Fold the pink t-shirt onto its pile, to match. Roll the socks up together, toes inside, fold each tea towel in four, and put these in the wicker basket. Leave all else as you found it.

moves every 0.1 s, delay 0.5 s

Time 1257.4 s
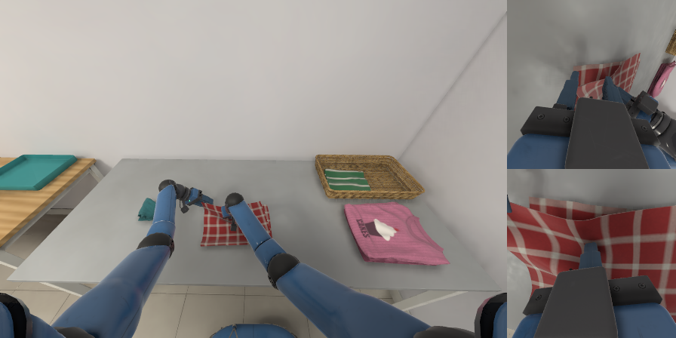C542 R467699378480594529594509534000e521638293 L439689391564575517576435496044e425631307 E500542

hold
hold
hold
hold
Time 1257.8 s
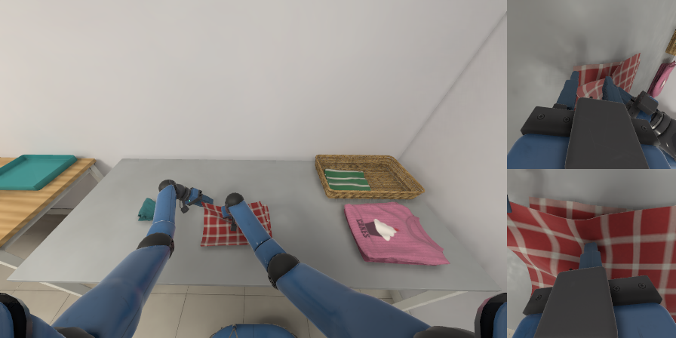C542 R467699378480594529594509534000e521638293 L439689391564575517576435496044e425631307 E500542

hold
R502510499
R502511499
R502512499
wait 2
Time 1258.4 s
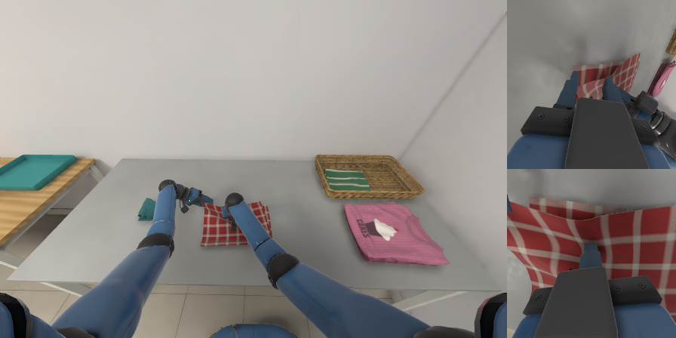C542 R467699378480594529594509534000e521638293 L439689391564575517576435496044e425631307 E500542

R502513499
hold
hold
hold
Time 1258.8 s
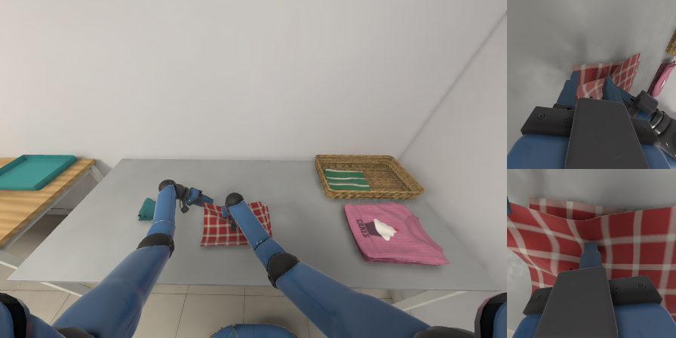C542 R467699379480593529594509534000e521637294 L439689392564575517576435496044e425631307 E500542

hold
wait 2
L499501502
L498501502
L496501503
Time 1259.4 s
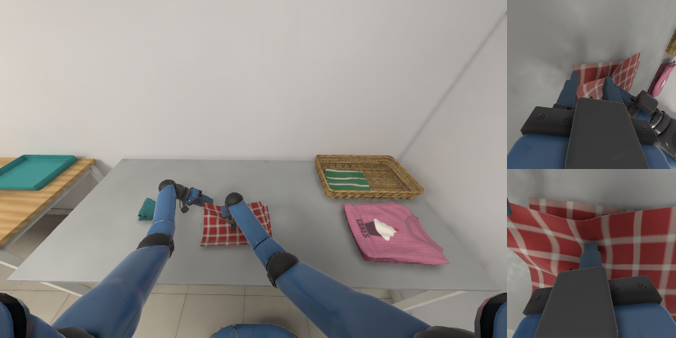C542 R467699379480594529594509534000e521637294 L439689392564575517576436496044e425631307 E500542

L496501503
L496501503
L497501502
L497501502
